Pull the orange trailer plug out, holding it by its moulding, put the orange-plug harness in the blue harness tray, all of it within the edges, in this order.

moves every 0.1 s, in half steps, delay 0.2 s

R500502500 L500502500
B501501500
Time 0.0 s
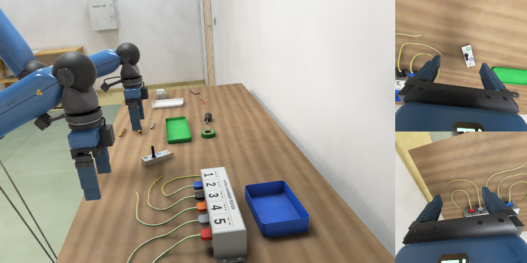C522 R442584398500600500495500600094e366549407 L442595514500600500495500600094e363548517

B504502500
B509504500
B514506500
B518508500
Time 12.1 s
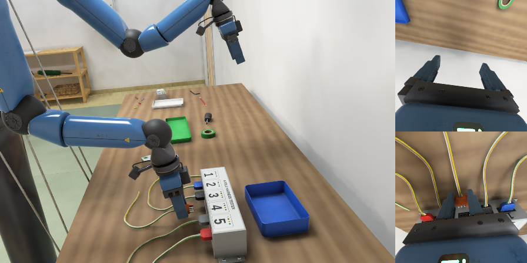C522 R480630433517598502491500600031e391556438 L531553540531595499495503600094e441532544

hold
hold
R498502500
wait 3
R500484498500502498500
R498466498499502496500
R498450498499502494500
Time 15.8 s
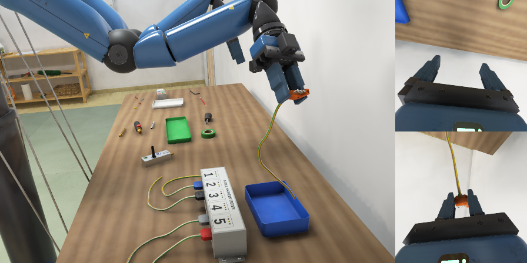C522 R543547400513569429587526541031e455524440 L531553540531595499495503600094e441532544

R502504498
hold
hold
hold
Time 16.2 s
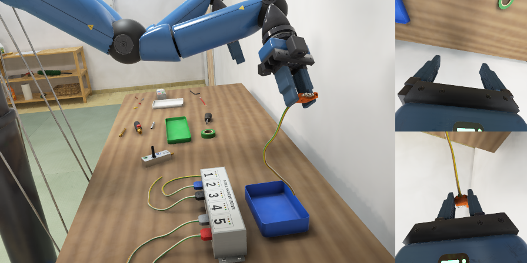C522 R545548399511568428588527539031e459519440 L531553540531595499495503600094e441532544

hold
hold
L500506500
Re502506500 L500510500e500508500
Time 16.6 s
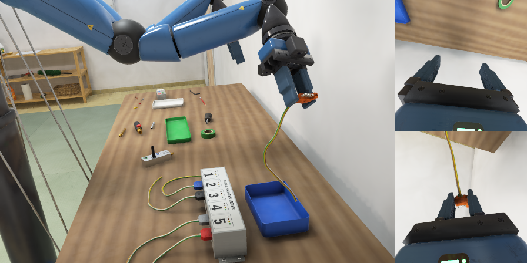C522 R545549399511568428588527539031e459519440 L531553540531595499495503600094e441532544

Re504512499 L498514500e500514500
R500500500e504514499 L498516500e500518500
Re504514499 L500520500e500518500
Re504516499 L500524500e500522500
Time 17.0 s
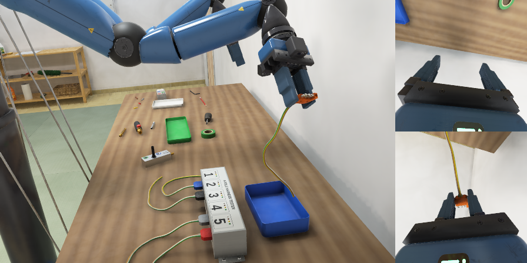C522 R545549399511568428588527539031e459520440 L531555540531595499495503600094e441534544

Re506518499 L500528500e500526500
Re506522499 L500530500e500530500
Re506522501 L500532500e500532500
Re508522501 L500534500e500534500
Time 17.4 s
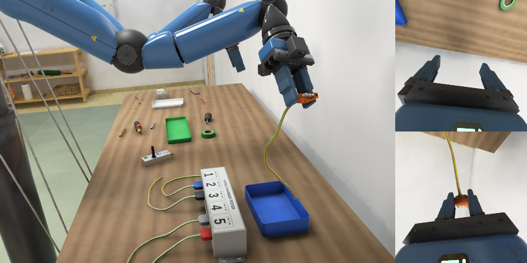C522 R545549399511568428588527539031e460524440 L531560540531595499495503600094e441539544

R500498500e508524501 L498538500e500536500
Re510526500 L498540500e500538500
Re510526500 L500542500e500540500
Re510524500 L500542500e500540500
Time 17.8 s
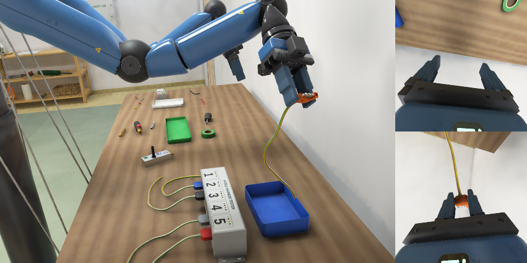C522 R545548399511568428588527539031e461530440 L531568540531595499495503600094e441547544

Re510522500 L500544500e500540500
Re510522500 L500546500e498540500
Re510522500 L498546500e498540500
Re510520500 L498546500e498542498
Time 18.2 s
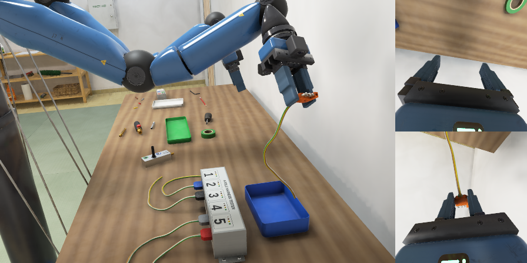C522 R545548399511568428588527539031e463536440 L531578541531595499495503600094e441556544

Re510520500 L500546500e498542500
Re510520500 L500542500e500540500
Re512518500 L500540498e500540500
Re510518500 L500540500e500540500
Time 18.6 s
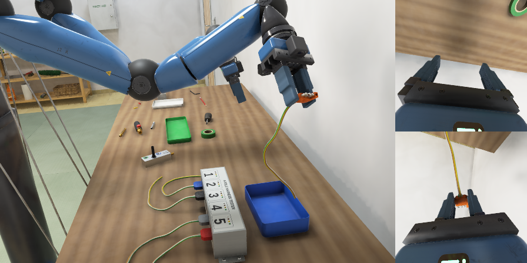C522 R545548399511568428588527539031e465541440 L531588541531595499495503600094e440565544

R500502500e510518500 L498542500e500540500
Re510518500 L498540500e500540500
Re510516500 L500538500e502540500
Re512516500 L500534500e504538499
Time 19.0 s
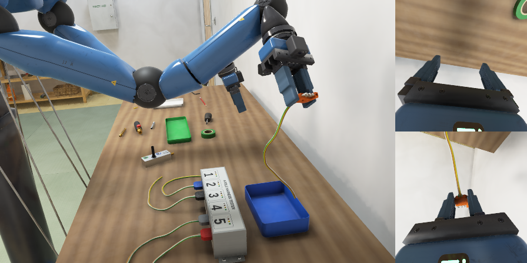C522 R545549399511568428588527539031e468546440 L531597540531595499495503600094e441574544

Re510516500 L500532500e504538499
R498502500e508512501 L500530500e502532500
Re506508499 L500528500e500526500
Re506506499 L498524500e500522500
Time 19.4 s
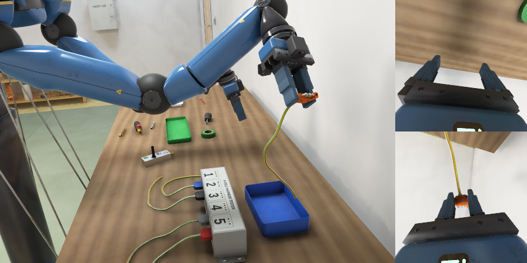C522 R545549399511568428588527539031e470550440 L531604540531595499495503600094e441583544

L498520500e500518500
L500516500e500514500
R500504500 L500514500e500510500
L500512500e500508500
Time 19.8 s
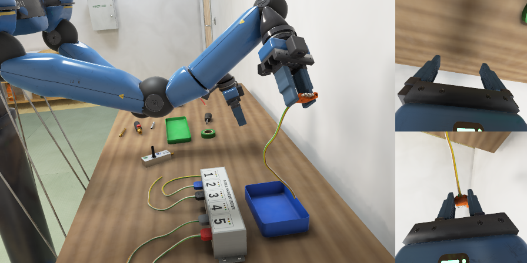C522 R545548399511568428588527539031e471552440 L531609540531595499495503600094e441588544

hold
hold
hold
R498504500
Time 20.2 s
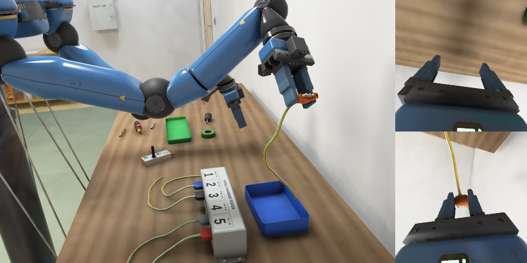C522 R545549399511568428588527539031e471553440 L531610540531595499495503600094e441590544

R500516498
R500532498
R502548498
R502560498502502500500
R500572502504504499500
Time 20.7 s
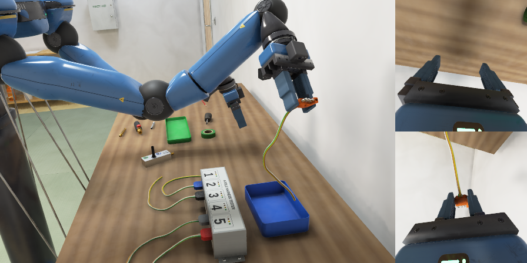C522 R545552399511568428588527539031e471555440 L531610541531595499495503600094e441590544

R499576508506506499500
R500576522514512498500
R500572535524518498500
R498572539528520497500
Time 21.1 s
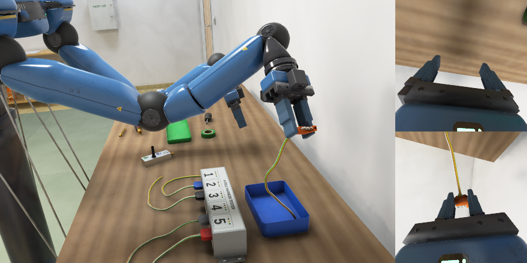C522 R545567399509570429589525537031e468561440 L531610540531595499495503600094e441590544

R498574539528520495500
R498574537528518495500
R498574535528516495500
R497574533530512495500
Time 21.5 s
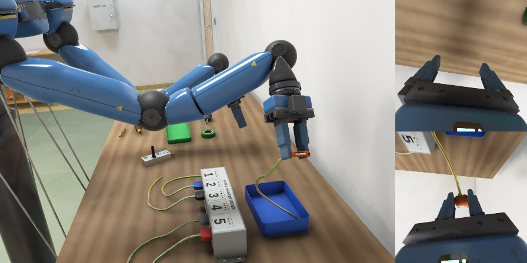C522 R545583408501582443595517527031e468560440 L531610541531595499495503600094e441590544

R495574531530510495500
R495576529528508495500
R494576527528506495500
R492576526530504495500
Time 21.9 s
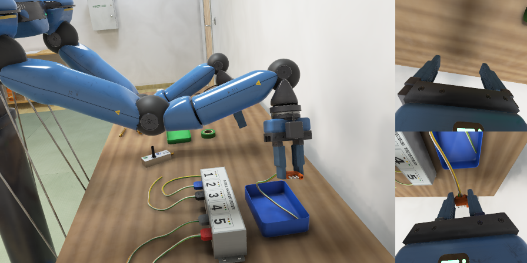C522 R545599415499593462598509520031e467563438 L531610541531595499495503600094e441590544

R494574523530502497500
R493568521526498500500
R491562520522498498500
R490552514516498499500
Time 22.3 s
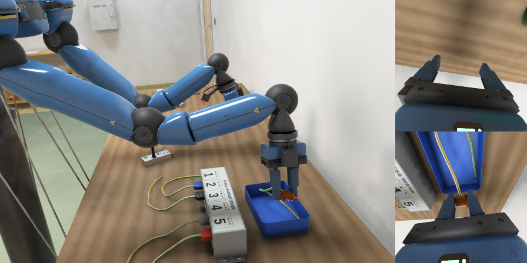C522 R543616421501599483598502517031e464569435 L531610541531595499495503600094e441590544

R489544510
R493538509
R493538507
R495536505
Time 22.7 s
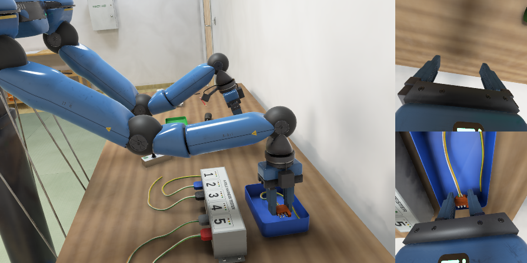C522 R541628424501600495598500519031e461573433 L531610540531595499495503600094e441590544

R496530503502500500500
hold
R500506500
R500502500
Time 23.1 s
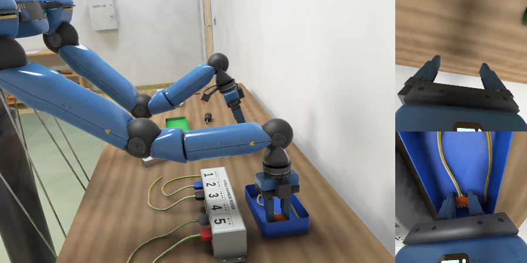C522 R540635425501600495598500519031e460575433 L531610541531595499495503600094e441590544

hold
R500500500500500500513
hold
hold
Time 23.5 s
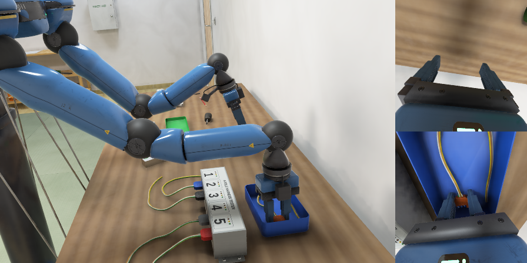C522 R540636425501600496598500519031e460575433 L531610541531595499495503600094e441590544

hold
hold
hold
R500500500
R500490500
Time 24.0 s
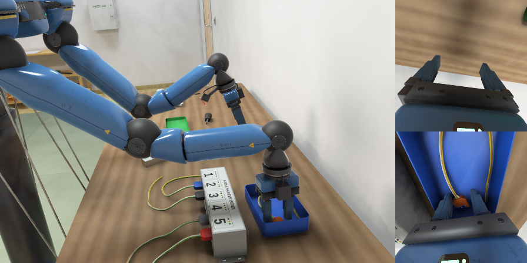C522 R540636425501600496598500519044e460575433 L531610541531595499495503600094e441590544

R500476500
R500464500
R500454500500500498500
R500444500499500494500
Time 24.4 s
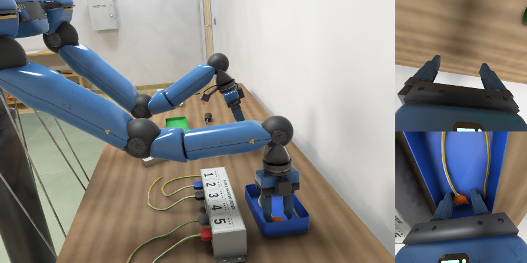C522 R540632425501600496598500519044e460575433 L531610540531595499495503600094e441590544

R500440500498500490500
R502438500498500486500
R504438499497500484500
R504444499499500484500
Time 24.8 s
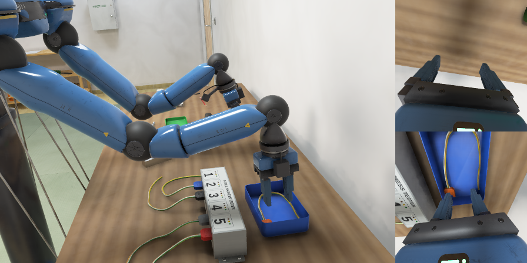C522 R541618425507600495598494519044e459577434 L531610541531595499495503600094e441590544

R504454499500500486500
R504468497498500490500
R502478500499500494500
R500490500
